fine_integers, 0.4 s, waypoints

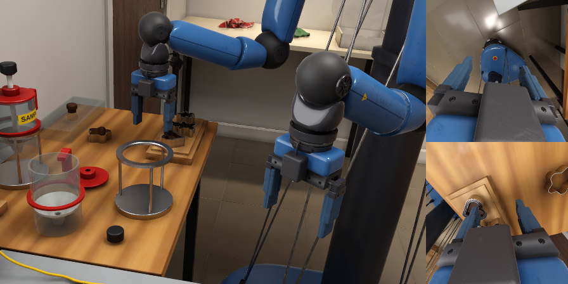R 449 -183 75, 0 0 -100, 73 -68 0, 72. L 338 296 110, 0 0 -100, 42 -91 0, 94. Base. Camera 715 796 507, -36 -83 -42, -93 37 8
44921,-18336,7487,-28800,-12540,-46,7189,33843,29604,11018,-30646,-6811,-62,9400,0,0,0

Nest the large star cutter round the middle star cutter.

54153,-25195,7200,-30857,-5714,-29,7189,33871,29586,11012,-30642,-6810,-53,9400,12,4,2
